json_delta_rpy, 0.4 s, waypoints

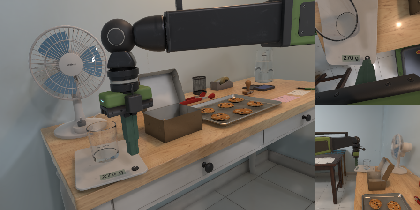R 442 603 73, 0 0 -100, 0 -100 0, 0. Camera -15 811 308, 82 -52 -26, -55 -83 -9

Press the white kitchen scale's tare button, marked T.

{"arm": {"position": {"x": -0.1, "y": 0.1, "z": -38.8}}}
